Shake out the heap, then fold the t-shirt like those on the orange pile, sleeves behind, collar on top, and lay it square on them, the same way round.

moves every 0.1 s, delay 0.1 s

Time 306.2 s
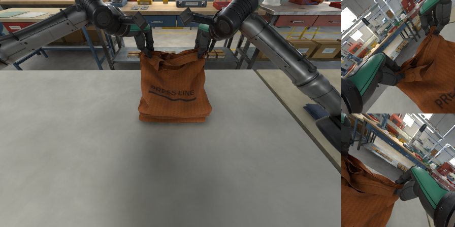C548 R528555378492594533498466594003t511534624i522551626m504554628r487546621l472549610e591552285 L480555378515595528458532415000t522463624i522447627m504451625r489457619l472451609e405535285 E500536

R500508509 L500508510
R500508510 L500508510
R500509510 L500508510
R500509510500501500500 L500508509
R500508509 L501508509
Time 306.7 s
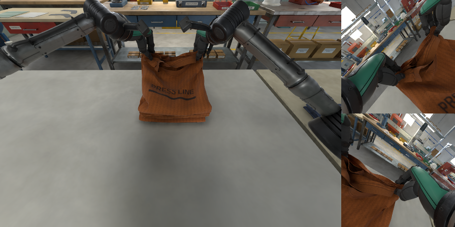C548 R529560383492594533498467594003t511534624i522551626m504554628r487546621l472549610e588554286 L481560383515595528458532415000t522463624i522447627m504451625r489457619l472451609e408536287 E500536

R500508509 L500508509
R500509509e497499502 L500509509
R500509510 L500509510500500499500
R500508510 L500509510
R500508509 L500508509
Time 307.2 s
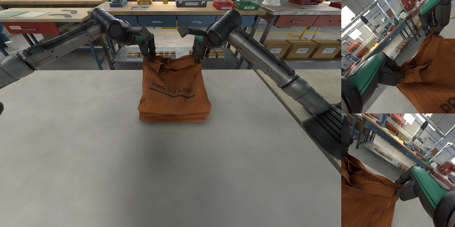C548 R529565389492594533499467594003t511534624i522551626m504554628r487546621l472549610e586554288 L480564389515595528458532415000t522463624i522447627m504451625r489457619l472451609e411539288 E500536

R500509509500500500500 L501508509
R501509509 L500509509
R500509509 L500509509
R499509509500500500500 L500509509
R500509509 L500509509499500500500
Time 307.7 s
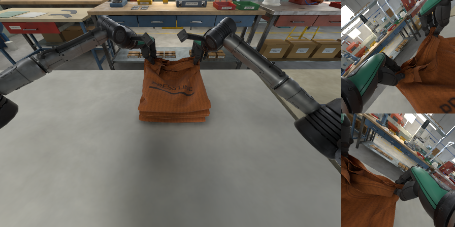C548 R529570394492594533498467594003t511534624i522551626m504554628r487546621l472549610e583555289 L481569393515595528458532415000t522463624i522447627m504451625r489457619l472451609e415541290 E500536

R500509509 L500509509
R500509509500500500500 L500509509
R500510509 L500509509
R500509509 L500510509
R500509508499500500500 L500510508
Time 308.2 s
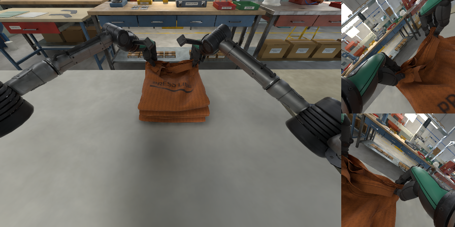C548 R529575399493594532498468595003t511534624i522551626m504554628r487546621l472549610e579555290 L481575398515595527458531415000t522463624i522447627m504451625r489457619l472451609e421542292 E500536

R500509509 L500510508499499500500
R500510509 L500509509
R500510509 L500509509
R500510508 L500510509500500500500
R499509508500500500500 L500510509
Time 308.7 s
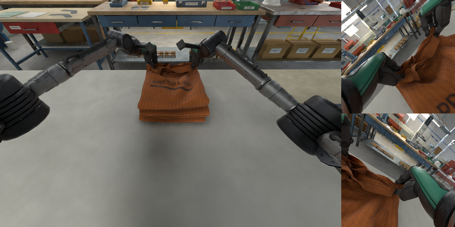C548 R529580403492595531498469595003t511535624i522551626m504554628r487546621l472549610e574555291 L481580403515595526458530414000t522463624i522447627m504451625r489457619l472451609e427544294 E500536

R500509508499500500500 L500510508499500500500
R500508507 L501508506
R500506505 L500506504
R500503503 L500503503
hold
